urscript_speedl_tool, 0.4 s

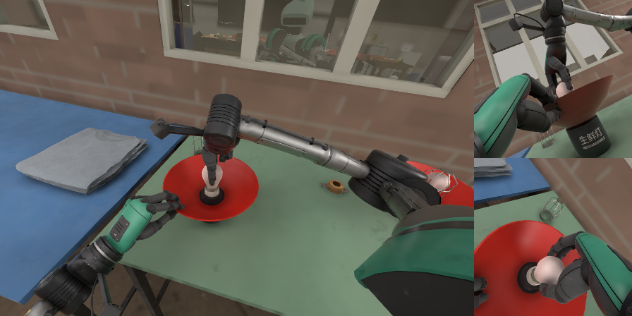R -36 328 374, 0 100 0, -12 0 99, 45, tips 15 16 124, 24 75 125, 6 76 126, -10 42 56, -22 42 51. L -109 373 291, 60 38 70, -18 92 -35, 0, tips 15 -43 123, 24 -51 125, 6 -54 124, -10 -43 56, -22 -42 51. Base. Head -32 28. Camera 489, 5 59 80, 100 -9 0

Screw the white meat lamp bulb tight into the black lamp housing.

speedl(in_tool([0.000, 0.003, -0.009, 0.00, -0.01, -0.32]), a=5) # right
rq_move(118) # right
set_thumb([-0.001, -0.026, 0.003]) # right
set_index([0.002, 0.019, 0.001]) # right
set_middle([0.001, 0.021, 0.003]) # right
set_ring([0.000, 0.000, 0.000]) # right
set_little([0.000, 0.000, 0.000]) # right
speedl(in_tool([0.000, 0.000, 0.000, 0.00, 0.00, 0.00]), a=5) # left
rq_move(255) # left
set_thumb([0.000, 0.000, 0.000]) # left
set_index([0.000, 0.000, 0.000]) # left
set_middle([0.000, 0.000, 0.000]) # left
set_ring([0.000, 0.000, 0.000]) # left
set_little([0.000, 0.000, 0.000]) # left
set_base([0.000, 0.000, 0.000])
set_head([0.00, 0.00])
